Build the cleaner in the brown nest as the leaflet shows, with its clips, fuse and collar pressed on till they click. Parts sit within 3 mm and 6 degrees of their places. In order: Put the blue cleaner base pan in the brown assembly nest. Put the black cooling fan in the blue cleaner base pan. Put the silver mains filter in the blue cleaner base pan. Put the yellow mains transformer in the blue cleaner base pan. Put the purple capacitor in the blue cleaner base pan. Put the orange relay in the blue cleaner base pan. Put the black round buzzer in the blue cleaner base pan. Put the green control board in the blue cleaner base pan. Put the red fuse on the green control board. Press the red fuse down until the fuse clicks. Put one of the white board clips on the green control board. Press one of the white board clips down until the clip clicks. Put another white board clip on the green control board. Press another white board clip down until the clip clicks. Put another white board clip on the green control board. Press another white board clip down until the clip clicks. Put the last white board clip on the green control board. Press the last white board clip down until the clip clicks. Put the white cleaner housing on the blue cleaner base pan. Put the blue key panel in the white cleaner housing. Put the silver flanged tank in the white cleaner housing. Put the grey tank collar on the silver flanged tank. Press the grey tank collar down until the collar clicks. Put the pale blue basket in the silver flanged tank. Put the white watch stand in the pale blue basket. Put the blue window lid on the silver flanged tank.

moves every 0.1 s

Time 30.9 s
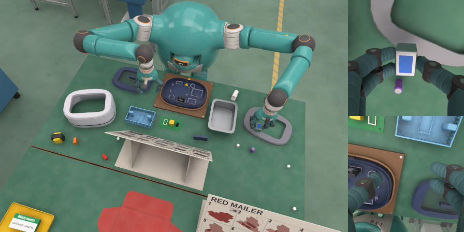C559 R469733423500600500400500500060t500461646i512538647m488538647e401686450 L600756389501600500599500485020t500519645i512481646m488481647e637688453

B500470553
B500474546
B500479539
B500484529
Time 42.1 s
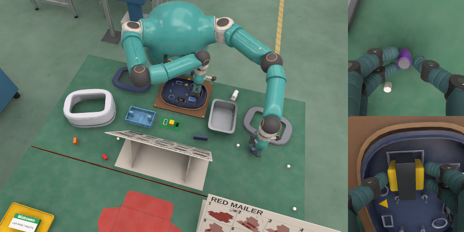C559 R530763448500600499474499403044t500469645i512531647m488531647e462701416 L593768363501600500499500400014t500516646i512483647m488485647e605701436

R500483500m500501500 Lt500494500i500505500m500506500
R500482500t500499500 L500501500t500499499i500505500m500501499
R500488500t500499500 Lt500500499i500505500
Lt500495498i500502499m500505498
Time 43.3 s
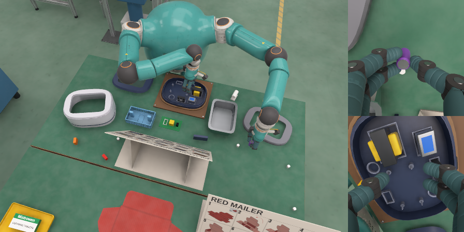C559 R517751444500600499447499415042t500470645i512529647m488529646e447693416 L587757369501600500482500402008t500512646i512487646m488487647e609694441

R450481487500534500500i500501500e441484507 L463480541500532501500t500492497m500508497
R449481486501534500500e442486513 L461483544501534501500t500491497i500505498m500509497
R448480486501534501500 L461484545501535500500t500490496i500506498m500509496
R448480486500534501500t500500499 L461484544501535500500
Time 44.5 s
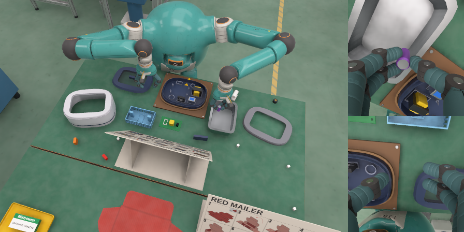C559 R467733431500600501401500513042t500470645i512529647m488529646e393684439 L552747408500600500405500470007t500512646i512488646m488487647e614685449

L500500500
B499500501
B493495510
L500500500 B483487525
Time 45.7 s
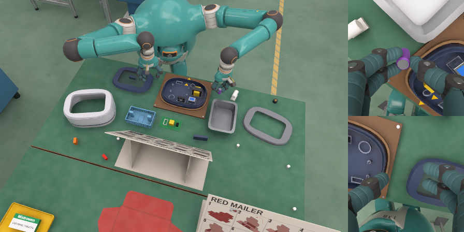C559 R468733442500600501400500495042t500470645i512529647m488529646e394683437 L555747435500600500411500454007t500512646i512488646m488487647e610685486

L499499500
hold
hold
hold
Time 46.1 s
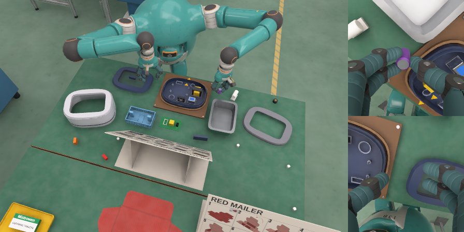C559 R468733442500600501400500495042t500470645i512529647m488529646e394683437 L555747435500600500411500454007t500512646i512488646m488487647e610685486

R492499494500504500500 L492502506500506500500
R483499488500508500500 L482504514500513500500
R471502479500513500500m500501500 L471506522500521500500
R461507471500518500500 L463509528500527500500
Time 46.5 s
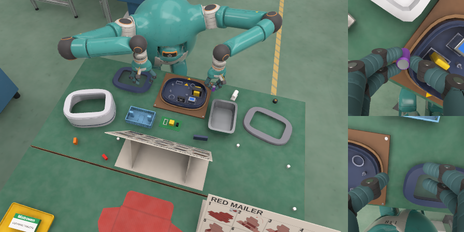C559 R459733435500600501401500510042t500470645i512529647m488529646e387685441 L546749442500600499403500476007t500512646i512488646m488487647e609685484

R455509467500521500500 L458511533501531500500
R453509465499523501500 L456511534501532500500e482498479
R452509464499523501500 L459512533500531500500e477498477
R452509464500523500500 L464513528500527500500e477501477
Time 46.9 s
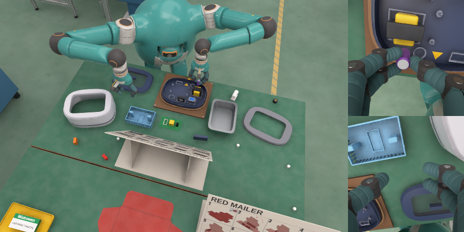C559 R441737422500600501408500539043t500470645i512529647m488530646e374689452 L530754454501600500402501517007t500512646i512488646m488487647e601685475

R452510464500523500500 L476515518501518501500
R452510464499523501500 L489516508501508501500
R452509464499523501500 L498511502
R452509465499523501500 L500504501500501500500
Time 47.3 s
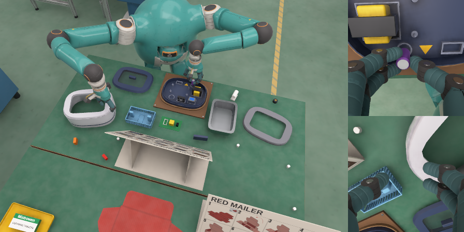C559 R417741404500600501430500572043t500470645i512529647m488530646e368691459 L523760460500600500406500534007t500512646i512488646m488487647e596688469

R453509465499523501500
R453509464499523501500 L500500500
R453509464499523500500
R453510464499523500500e506502490
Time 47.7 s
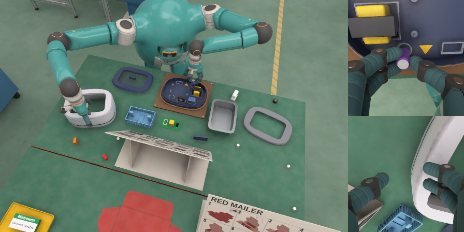C559 R396746388501600501459500591043t500470645i512529647m488530646e368693458 L523760460500600500406500535007t500512646i512488646m488487647e596688469

R453512464499522501500e510502484
R456515465499521501500
R467527474500516500500
R479537482499511500500
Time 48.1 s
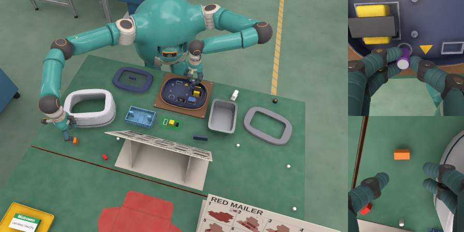C559 R379755376501600501486499599043t500470645i512529647m488530646e373696451 L523760460500600500406500535007t500512646i512488646m488487647e596688469

R490534491499506501500
R497525497 L500500500
R501513499
hold
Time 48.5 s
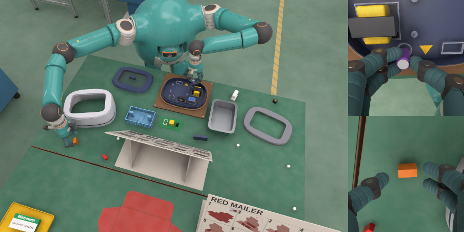C559 R378764374500600500490500599043t500470645i512529647m488530646e374700449 L523760460500600500406500535007t500512646i512488646m488487647e596688469

hold
hold
L499505500500500498500
L499510501499500496500
L499510500
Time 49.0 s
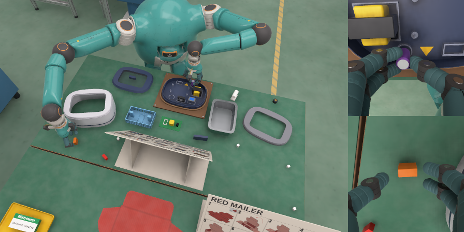C559 R378764374500600500489500599043t500470645i512529647m488530646e374700449 L523762460503600500406503534007t500512646i512488646m488487647e594689468

L499507500
L500506500
L500506500
hold
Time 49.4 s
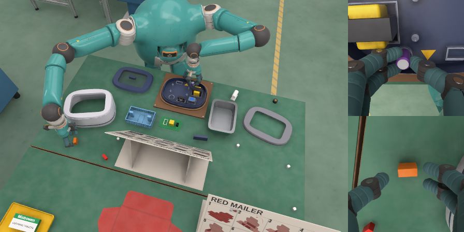C559 R378764374500600500489500599043t500470645i512529647m488530646e374700449 L523765460504600499406504534007t500512645i512488646m488487647e593690467

Lt500494498i500505498m500507498
hold
Lt500493497i500506497m500509497
R500501500t500503500i500495500m500496500 Lt500494498i500505498m500507498
R500505501500499500500t500511500i500488500m500488500 L500500500t500498499i500502499m500502499
R501509501i500488500 L500499500t500501500i500499500m500499500
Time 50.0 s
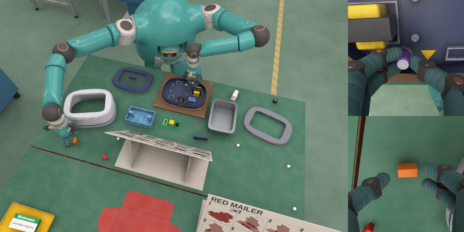C559 R378765374500600500489500599036t500473645i512525647m488526647e374700449 L523765460504600499406504534008t500512646i512488646m488487647e593690467

R501511501t500510500i500494499m500494500 L500499500t500502500i500498500m500498500
R500510500t500504500i500496499m500495500 L500499500t500503500i500496500m500496500
R500508500t500501500m500499500 L500498500t500504500i500495500m500495500
R500506500t500504498i500495499m500495498 L500498500
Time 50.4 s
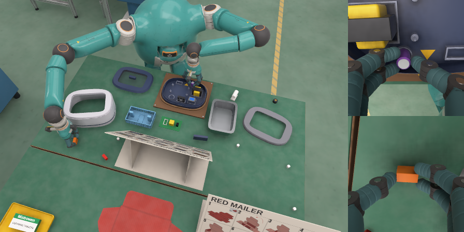C559 R378769374500600500489500599022t500480646i512518646m488520647e374701449 L522764460504600499406504535014t500515646i512484646m488484647e593690467

R500503500t500506498i500495499m500493498 L500496500m500496500
Rt500507498i500495499m500492498 L500493500
Rt500508497m500492498 L500489500t500501500i500501500m500499500
L500487500m500501499
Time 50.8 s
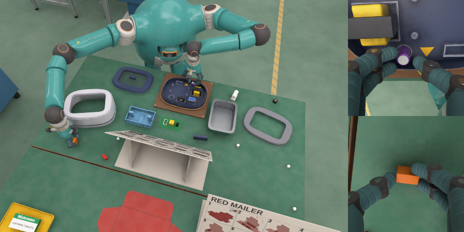C559 R378770374500600500488500599019t500481645i512514646m488519647e374701449 L523761460504600499406504535019t500518646i512482646m488480647e593688467

Rm500491497 L500491500
Lm500502499
Lm500501500
hold
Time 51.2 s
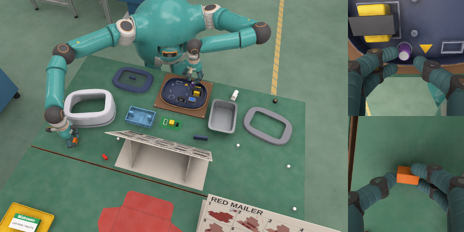C559 R378770374500600500488500599019t500481645i512514646m488519646e374701449 L523759460504600499406504534018t500518646i512483646m488482646e594687468

R500498500 L501499499500499500500t500504499i500496500m500497500
R500488500 L507493498500496500500t500510499i500490500m500491500
R500474500 L517488496500492500500t500509500e514490516
R502457501500498500500 L534492493499484500500
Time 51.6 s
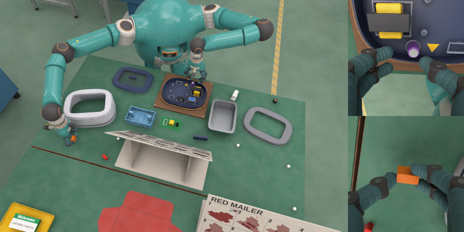C559 R378764374500600500488500599019t500481645i512514646m488519646e373700449 L526756459504600499404504529032t500525645i512476646m488476646e597685471

R506448503500494500500 L550499490499476501500
R523455511500480500500 L560503489499471501500t500501500
R542471521500464500500 L562503488499469500500
R552488528500454500500 L562503487500469500500e529504546
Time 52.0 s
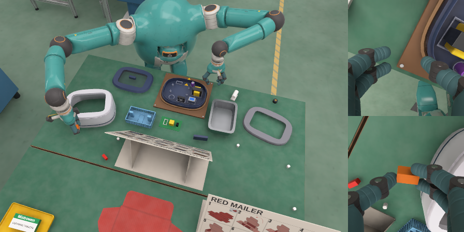C559 R391745381500600499452500587019t500481645i512514646m488519646e372695453 L554757453503600499402502482037t500528646i512473646m488473647e614688490

R556500530501449500500 L563503487500470501500
R558505530501448499500 L562502487499470500500
R559506531501447499500e501497500 L563503486499469500500
R558506531501448499500e505496495 L562502486499470500500
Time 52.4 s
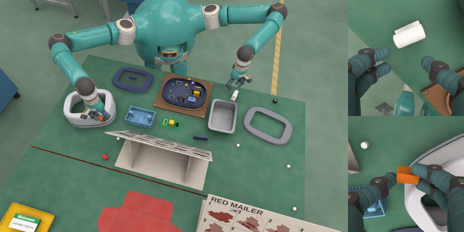C559 R416747394499600500404499527019t500481645i512514646m488519646e371693455 L582758448501600500420501440038t500528646i512473646m488473647e622690507

R558506532501448499500e508498490 L563503487500470500500
R556505533501448499500i500499500e510500487 L562503487500470500500
R556506535501447499500e513500484 L563503487500469500500
R555505536500448499500 L562502487499469500500
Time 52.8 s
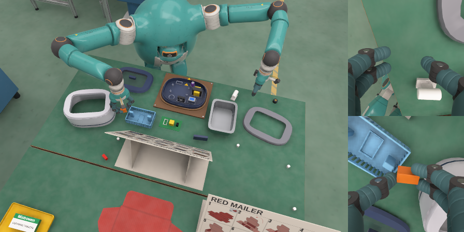C559 R440749409500600500413499451019t500481645i512514646m488520646e375693449 L609759442500600500456500410038t500528646i512473646m488473647e624692514

R554505537500448499500 L562502486499470499500
R552505539501448500500 L560504487500471499500
R551505540501448500500e531500473 L553507488500474500500
R550505541501448499500 L535513492500483500500
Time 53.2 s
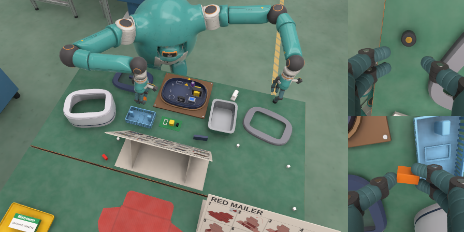C559 R463751427499600499474499403019t500481645i512514646m488520646e387693438 L634761437499600500495500400038t500528646i512473646m488473647e624695512

R549505543501448499500 L516518496500492499500
R548505545501448500500 L504513498
R548505545501448500500e558503474 L501504499
R548505545501447499500e562502479
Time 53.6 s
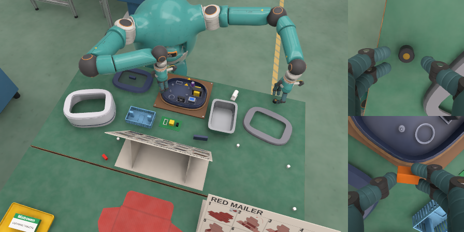C559 R484754446499600500551500414019t500481645i512514646m488520646e409695426 L636766437500600500499500400038t500528646i512473646m488473647e624696510

R547505545500448499500e566503484
R545505544500450499500e569507490
R541507540501455500500e565507496
R528514526501470500500
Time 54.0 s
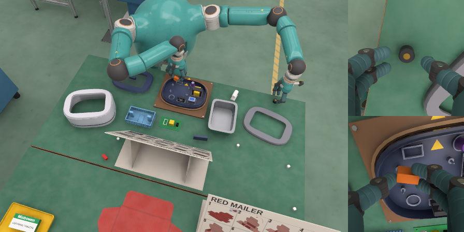C559 R502757464499600499595500467019t500481645i512514646m488520646e438697421 L636766437500600500499500400038t500528646i512473646m488473647e624697510

R513518513501485499500
R504513504500495499500
hold
R500500500
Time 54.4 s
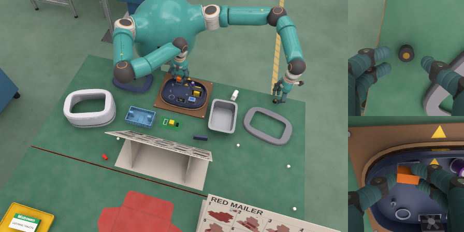C559 R504761466500600499597500475019t500481645i512514646m488520646e444701421 L636765437500600500499500400038t500528646i512473646m488473647e624696510

hold
R500500499501499500500
R500502498500490499500
R501503498500483498500
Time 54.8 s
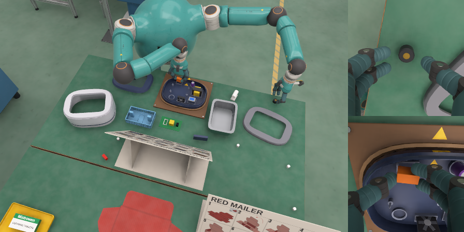C559 R504762466501600500599499485019t500481645i512514646m488520646e444701421 L636766437500600500499500400038t500528646i512473646m488473647e624696510

R500506499500487499500
R500508499i500499500m500490497
R500508500
R500506500
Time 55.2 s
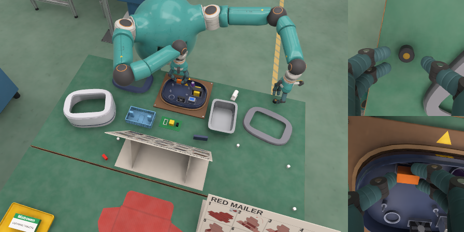C559 R505764465502600500600498492019t500481645i512514646m488520646e443704421 L636766437500600500499500400038t500528646i512473646m488473647e624696510

R500506501
R500506501t500506498i500501500
R500504500t500507498
R500502500i500500501
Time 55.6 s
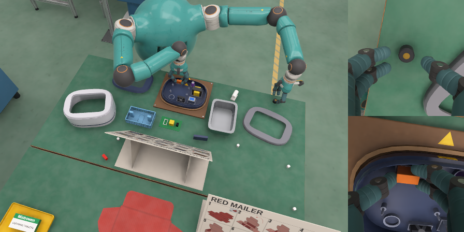C559 R504766465502600500600498492019t500481645i512514646m488520646e443705421 L636766437500600500499500400038t500528646i512473646m488473647e624696510

Ri500501501
Rt500508498i500500501
Rt500506498m500492497 L500501500t500496500i500504500m500504500
Rt500502499m500497499 L499505499t500495500m500505500
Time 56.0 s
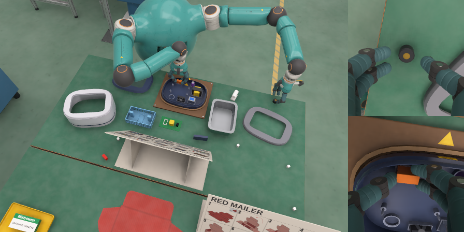C559 R504766465502600500600498492019t500481645i512514646m488520646e443705421 L636766437500600500499500400035t500526646i512474646m488475647e624696510

R501500500t500499500i500501500m500501500 L499509498t500495500i500504500
Rt500498500i500503500m500502500 L500511498499500501500t500495500i500504500m500505500
R502501500t500497500i500504500m500503500 L500510499t500495500i500504500m500505500e499498498
Rt500496500i500506500m500504500 L500507500t500495500i500504500m500505500e499497498
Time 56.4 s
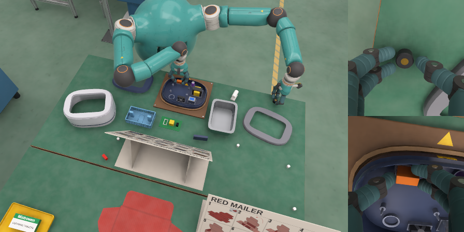C559 R505766465502600500600498492023t500478645i512515646m488522647e444705421 L636770436499600500499500400023t500520645i512479646m488480647e624697509

R501499500t500494500i500512500m500505500 L499504500t500495500i500504500m500505500e500500499
R501495500t500496500i500514501m500503500 L500503500t500495500i500504500m500505500e501503500
R501491500i500513501m500501500 Lt500495500i500504500m500505500e500500499
R501487500i500510501 Lt500499500i500499500m500501500
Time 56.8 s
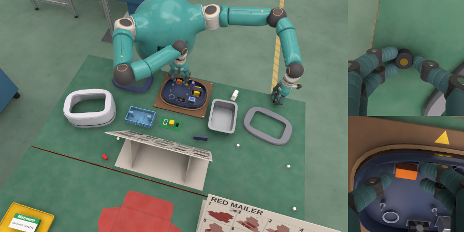C559 R505763465502600500600498492036t500474645i512527646m488526647e444704421 L636771436500600499499499400016t500516646i512482647m488484647e624697508

R500487501 Lt500496498i500502499m500502499
R500492500i500500501 Lt500493497i500504499m500505498
Ri500496500 Lt500491496i500507498m500507497
Ri500495500
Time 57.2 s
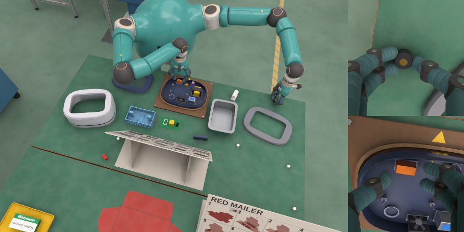C559 R505761465502600500600498492036t500474645i512529647m488525647e444702421 L636771436500600499499499400015t500515645i512482646m488484646e624697508

R500500500 Li500507498m500507498
R500498500501502500500t500496501i500501500m500504500
R498491498501507500500
R496484496500515500500 L500498500
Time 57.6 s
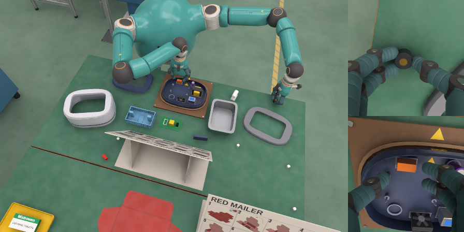C559 R505758465502600500599498485041t500470646i512528647m488528647e443701421 L636771436499600499499499400014t500515645i512482646m488485647e624697508

R492484492500529500500e486484501 L499488500
R488488489501541500500i500501500e480484502 L493477500500501500500e500496502
R485491487501548501500e477486502 L475473500500506499500e499491506
R484492487501551501500e476487503 L456477501500512499500
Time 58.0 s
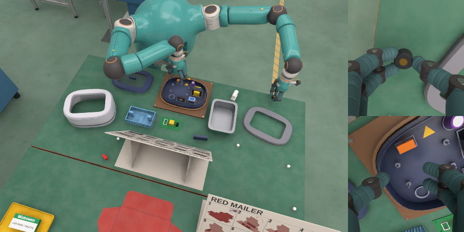C559 R499753460501600501571500430042t500470646i512529647m488529647e435694422 L628762436500600499492499400014t500515645i512482646m488485647e624695510

R485493487500551500500 L443485502500516500500
R486494487500551500500 L436493502501517500500
R485494487501551501500 L434497502501517500500
R485493486501552501500e477487507 L434497501500517501500
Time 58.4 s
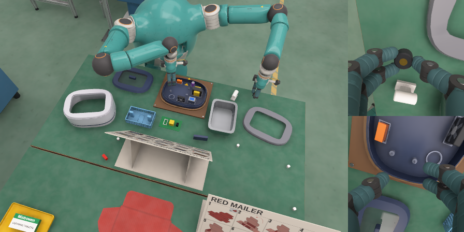C559 R493750454501600501502501400042t500470646i512529647m488529647e425690423 L601759437501600500468500405014t500515645i512482646m488485647e623692509

R485493486500552501500e478486508 L434497501500517501500
R485493487500551501500e479489508 L435497502501517500500
R486494487500551500500e479491508 L435496502501518500500
R486494487500552500500e478490509 L435497501500518501500
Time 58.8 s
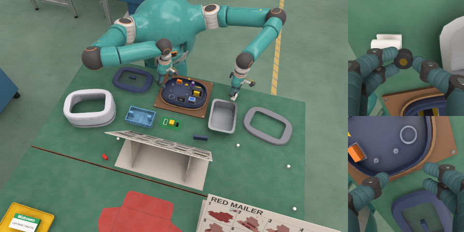C559 R487747449501600500438501421042t500470646i512529647m488529647e415685427 L575757437501600500446500416014t500515645i512482646m488485647e618690497

R485493487500552501500 L435497501500517501500
R485493487501551501500 L435497502500517501500
R485493486501551500500 L435497502501517500500e468494459
R485494486500551501500 L435497501501517500500e463494459
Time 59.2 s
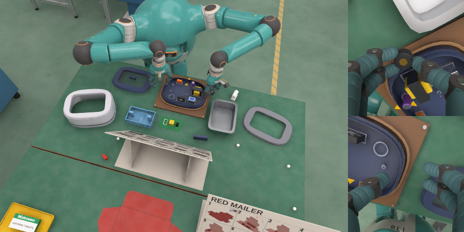C559 R480744442501600501400501497042t500470646i512529647m488529647e406682431 L543756438501600500424501435014t500515645i512482646m488485647e607688480

R485493487500552501500 L434497501500517501500e458494461
R485493487500552501500 L435497501500517501500
R486493487500551501500e485492511 L435496501500518500500
R485494486500551501500 L435497501500518500500
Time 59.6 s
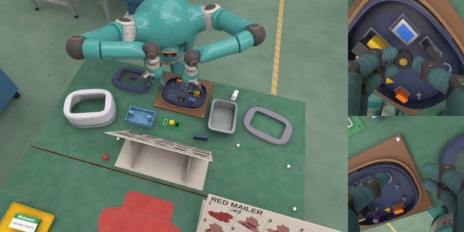C559 R474741437501600500427500568042t500470646i512529647m488529647e399679436 L514754438501600500410501457014t500515645i512482646m488485647e586686464

R485493486500551500500 L438501501500516501500
R485494487500551501500 L445505501500514501500
R486493487500552501500e489495510 L464513501500509501500
R486493487500552501500 L485519501500504501500
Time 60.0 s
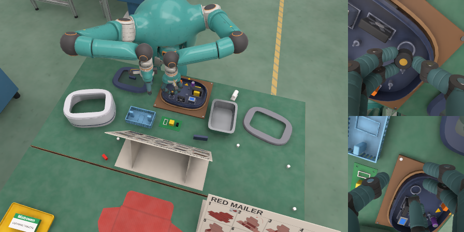C559 R467738431501600500495500600042t500470646i512529647m488529647e393678440 L494758439501600501404501473014t500515645i512482646m488485647e567689455

R486493487500551501500 L497514500
R486494487500551501500
R485494487500552500500e489497510 L500500500499500500500
R485493487500552500500
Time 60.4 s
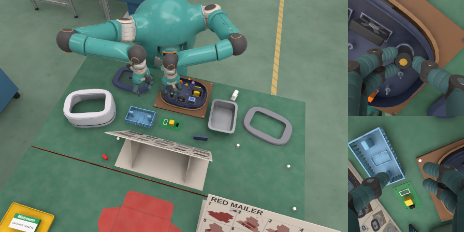C559 R460735425501600500567499575042t500470646i512529647m488529647e388677444 L494761439500600500403500474014t500515645i512482646m488485647e566691454

R486493487500549501500
R487495488500545501500
R490496491500535501500
R494497494500524501500
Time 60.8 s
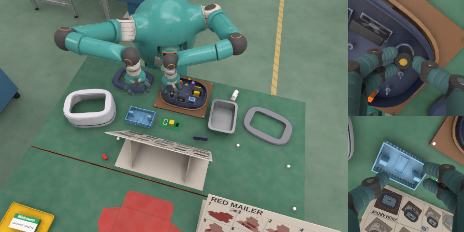C559 R456733420500600501597500524042t500470646i512529647m488529647e385677446 L494761439500600500403500474014t500515645i512482646m488485647e566690454

R497498497500512500500
R499499499500504500500
hold
hold
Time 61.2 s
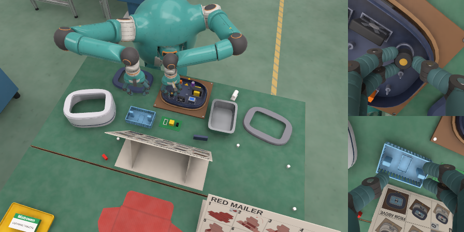C559 R455733420500600501599500517042t500470646i512529647m488529647e385677447 L494761439500600500403500474014t500515645i512482646m488485647e566690454

L499503502501501499500
L498507504502501497500e491500498
L498511504t500493498i500507497m500507497e494502498
L499513502e497505498
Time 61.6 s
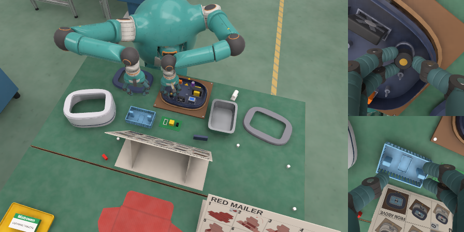C559 R455733420500600501598500517042t500470646i512529647m488529647e385678447 L493764440503600502403503475014t500515645i512483646m488485646e564691453

Re500497502 L500511500
L500507500
R500500500 L500505500
L500505500
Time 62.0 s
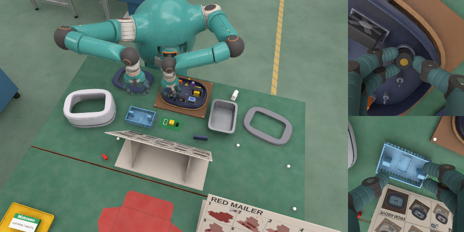C559 R455733420500600501598500517042t500470646i512529647m488529647e385677447 L493767440503600502403503475014t500516646i512483646m488485646e563693453

hold
hold
R491503495500503500500 L500500500t500494498i500505499m500504499
R480507489500507500500 L500499500t500498500i500502500m500501500
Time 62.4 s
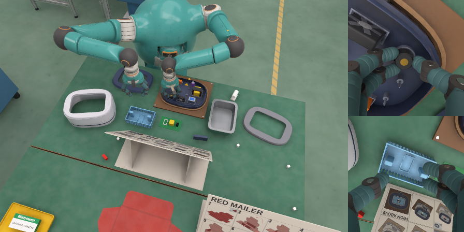C559 R452734418500600501599500514042t500470646i512529647m488529647e384677448 L493767440503600502403503475015t500516646i512483646m488485646e563693453

R466512482500512500500 L500498500t500501500i500499500m500499500
R457516476500515500500 L500498500t500502500i500498500m500498500
R452520472500517500500 Lt500503500i500497500m500497500
R451521469499519501500 L500497499t500504500i500496500m500496500
